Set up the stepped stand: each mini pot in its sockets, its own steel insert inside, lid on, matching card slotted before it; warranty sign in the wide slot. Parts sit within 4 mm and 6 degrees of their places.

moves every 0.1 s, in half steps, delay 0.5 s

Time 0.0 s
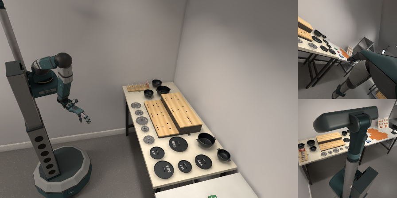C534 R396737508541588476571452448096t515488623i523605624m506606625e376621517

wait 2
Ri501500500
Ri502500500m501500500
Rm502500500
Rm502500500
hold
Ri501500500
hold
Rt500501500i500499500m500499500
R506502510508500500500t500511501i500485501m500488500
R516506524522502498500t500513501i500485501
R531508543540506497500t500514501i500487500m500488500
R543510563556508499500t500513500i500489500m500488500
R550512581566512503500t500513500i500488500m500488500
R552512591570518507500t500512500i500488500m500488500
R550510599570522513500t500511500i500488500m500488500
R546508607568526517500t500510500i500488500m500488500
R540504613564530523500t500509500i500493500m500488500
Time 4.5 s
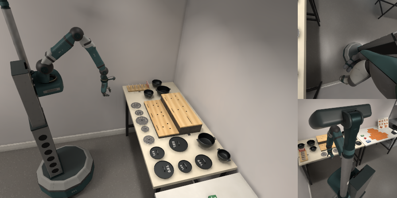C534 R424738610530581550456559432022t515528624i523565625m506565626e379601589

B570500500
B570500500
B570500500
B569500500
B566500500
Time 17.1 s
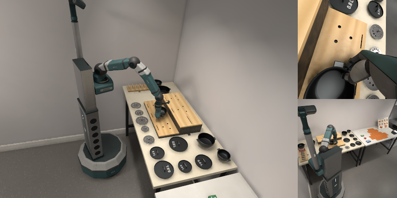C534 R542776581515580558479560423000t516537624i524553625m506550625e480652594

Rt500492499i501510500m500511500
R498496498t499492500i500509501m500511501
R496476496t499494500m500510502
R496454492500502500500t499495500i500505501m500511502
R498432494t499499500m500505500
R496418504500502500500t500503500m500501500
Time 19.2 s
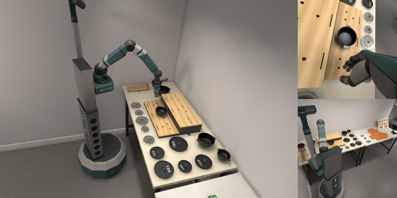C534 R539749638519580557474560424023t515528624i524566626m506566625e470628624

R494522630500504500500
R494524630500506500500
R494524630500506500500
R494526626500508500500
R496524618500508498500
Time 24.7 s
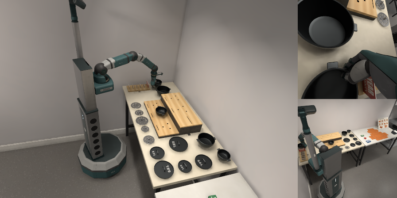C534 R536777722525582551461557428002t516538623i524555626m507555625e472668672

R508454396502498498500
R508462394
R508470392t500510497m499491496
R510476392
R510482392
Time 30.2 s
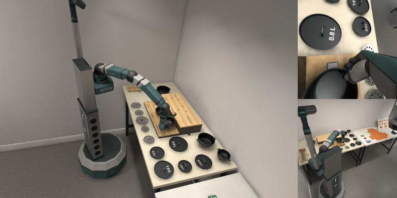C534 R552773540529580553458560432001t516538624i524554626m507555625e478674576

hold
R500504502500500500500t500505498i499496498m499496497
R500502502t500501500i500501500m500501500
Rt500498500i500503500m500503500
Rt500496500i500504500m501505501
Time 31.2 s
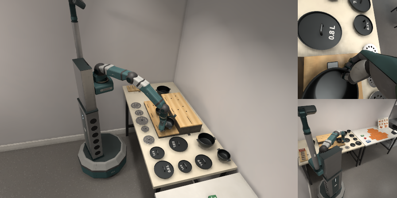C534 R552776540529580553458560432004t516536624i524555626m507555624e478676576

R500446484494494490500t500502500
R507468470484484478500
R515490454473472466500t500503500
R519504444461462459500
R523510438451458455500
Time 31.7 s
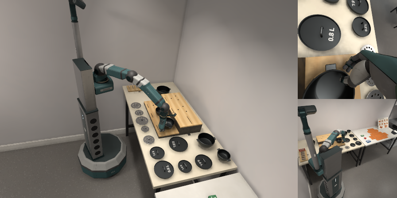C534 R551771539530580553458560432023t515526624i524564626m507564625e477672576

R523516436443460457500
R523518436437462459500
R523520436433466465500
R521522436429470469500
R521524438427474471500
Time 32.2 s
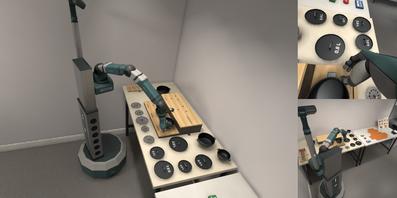C534 R554764529539581544486552416022t516528624i524565626m506566625e473660574

R521526444428480475500
R515522454440486481500
R509516466456494485500
R504510482476498490500
hold
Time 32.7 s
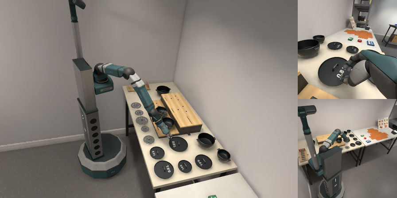C534 R561768511556582513528496404022t516529624i524565626m506566625e472666570

hold
hold
hold
hold
R500500498
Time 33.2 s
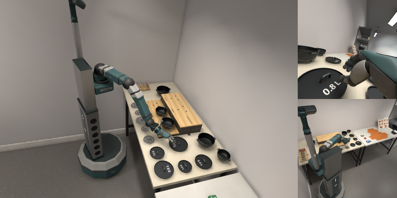C534 R566773500567572484534450421022t516529624i524565626m506566625e472685567

hold
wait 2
R492478506516504500500
R480452512534510501500
R466422521552516501500
R456404527564524503500
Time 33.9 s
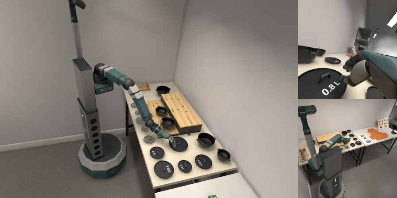C534 R565773499568572483534449421022t516529624i524565626m506566625e472686566

R453392529572532505500
R451390533572536507500
R449388533570542511500
R449388533568546513500
R449388535566550515500
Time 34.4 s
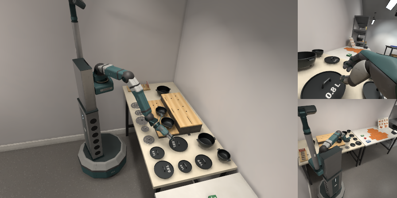C534 R560761503567574498526474407022t516529624i524565626m506566625e471670567

R451386537562552519500
R451386537558554523500
R451386537555558527500
R451386537549560529500
R455390535543556531500
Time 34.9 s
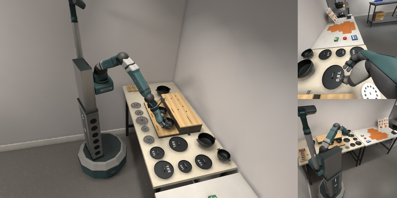C534 R547732513567572520489536407022t516529624i524565626m506566625e460636575

R465410531533546529500
R474438522522534524500
R488468512512518514500
R496488504
hold
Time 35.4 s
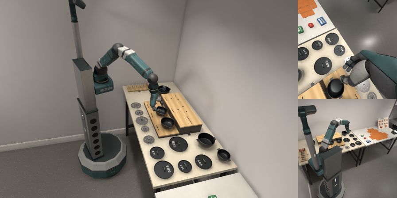C534 R534702522563575521439564453022t516529624i524565626m506566625e451623583

hold
hold
B495500496
B487500488
B478500478
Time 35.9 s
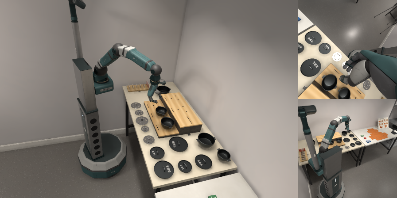C534 R529691526557580519423560476022t516529624i524565626m506566625e452623583

B469501470
R496500496 B461501462
B453502455
B446503449
B440503443
B436503441
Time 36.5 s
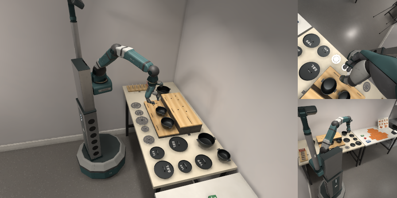C534 R522691519557580517423560479022t516529624i524565626m506566625e447623578

B433504437
R498498500 B431504434
B429505433
B429505434
B432504437
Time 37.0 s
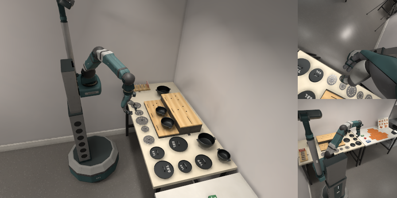C534 R481691486559580507420560493022t516529624i524565626m506566625e417623557

B435504440
B438504442
B443503447
R502500502 B450503454
B458502460
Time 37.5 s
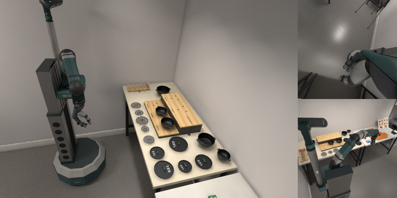C534 R413691451559580492421560512022t516529624i524565626m506566625e369623537

B465502469
B474501477
R502500500 B483501485
R508500502 B492501493
B500501496
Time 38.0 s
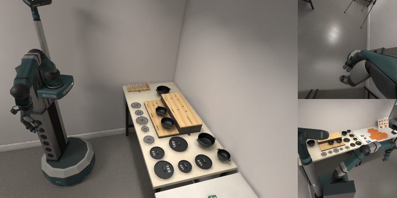C534 R350691437556580480425560529022t516529624i524565626m506566625e326623529

R504500500 B508501496
B514501492
B520500489
B525500485
B531500484
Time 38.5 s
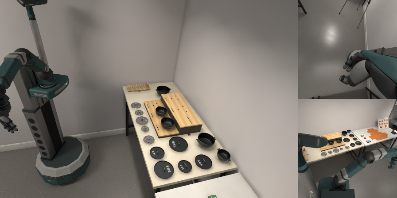C534 R327691435555580476428560534022t516529624i524565626m506566625e309623529

B537500483
B543499481
B548499478
B552499478
R500500500 B556499477
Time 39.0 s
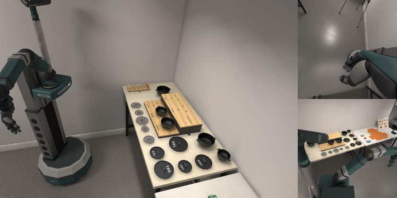C534 R333691433554580475428560535022t516529624i524565626m506566625e316623527

B560498475
B564498474
B567498475
B569498475
B571497474
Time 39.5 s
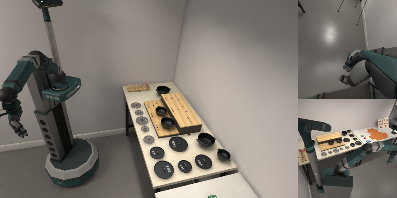C534 R347691426553580472430560540022t516529624i524565626m506566625e335623521

B573497474
B574497475
B575498475
B575498475
B575498475
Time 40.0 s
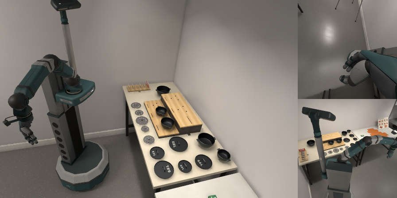C534 R365691414550580467434560546022t516529624i524565626m506566625e362623510

B573498475
B572498476
B570498476
B568498477
B565498478
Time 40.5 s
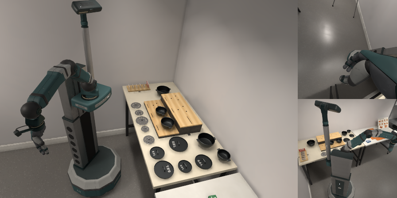C534 R386691399546580462439560552022t516529624i524565626m506566625e393623494

B561498480
R498500500 B557498482
R500500500 B553499483
B549499485
B544499485
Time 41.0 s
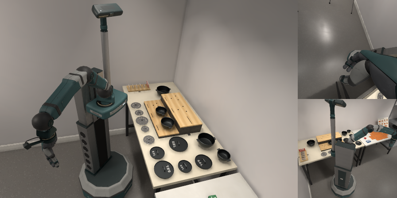C534 R405691382542580458444560558022t516529624i524565626m506566625e421623476

B539499487
B533499489
B527499491
B521499494
B516499496
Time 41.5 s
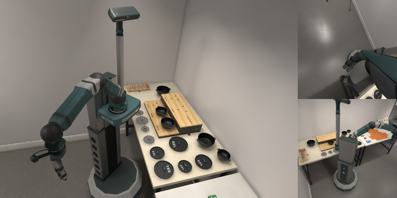C534 R419691367539580455448560561022t516529624i524565626m506566625e442623460

B510499497
B504499499
B500499502
B499499507
B499499514
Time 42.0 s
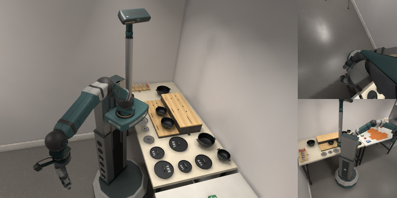C534 R426691359537580454451560564022t516529624i524565626m506566625e453623451

B500499522
R502500500 B500499529
B500499535
B500499541
B500499547
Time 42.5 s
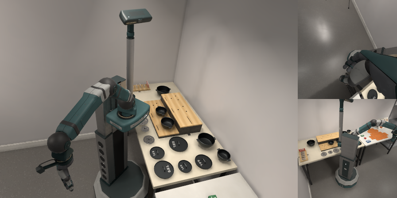C534 R430691357538580454450560563022t516529624i524565626m506566625e455623449

R502500500 B500499553
B501499557
R502498500 B501499562
B500499568
B500499572
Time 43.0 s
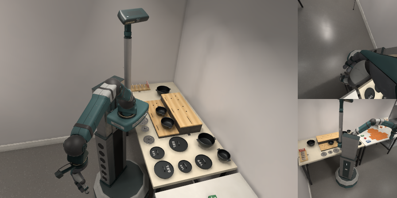C534 R448691354543580458444560557022t516529624i524565626m506566625e463623449

R500500502 B501499574
B501499577
B501499581
B501499583
B501499584
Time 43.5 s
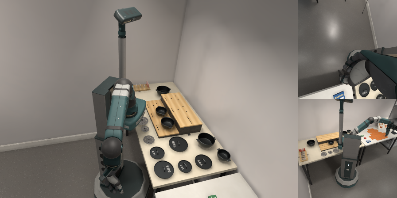C534 R484691355551580469432560543022t516529624i524565626m506566625e477623451

R500500500500498500500 B501499586
B501499587
B501499586
B501499586
B501499586
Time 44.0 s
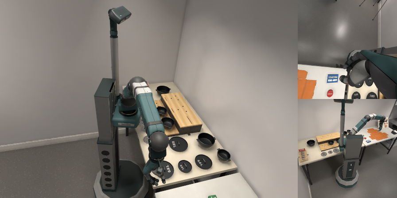C534 R529691369558580485423560522022t516529624i524565626m506566625e495623458

B501499584
B501499582
B501499580
B501499577
B501498573
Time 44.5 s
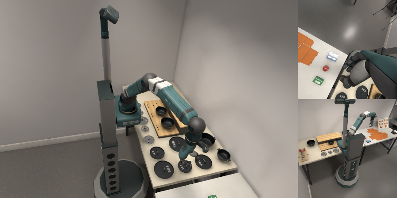C534 R571691398559580505420560496022t516529624i524565626m506566625e511623472

B501498570
B501498566
B501498561
B501498556
R500500498 B501498551
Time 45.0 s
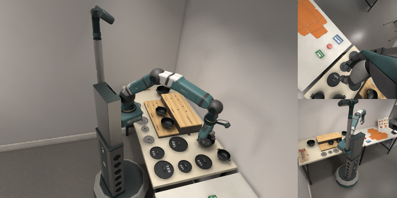C534 R601691436555580522425560472022t516529624i524565626m506566625e521623488

B501498546
B501498540
B501498534
R498500498500502500500 B500498528
B500498522
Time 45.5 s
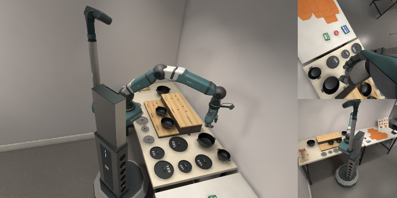C534 R616691472548580535434560455022t516529624i524565626m506566625e526623503

B500498514
R500498498 B500498508
hold
hold
hold
